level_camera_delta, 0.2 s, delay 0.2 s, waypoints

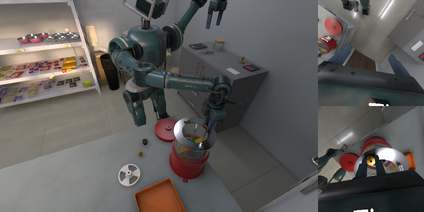R 230 499 439, 1 100 0, 12 0 -99, 22. L 325 208 972, 0 100 0, 70 0 72, 110. Base. Camera 775, 1 66 75, 100 -1 0

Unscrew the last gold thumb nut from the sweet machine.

R500501500499445500478 L500500500 B500500500
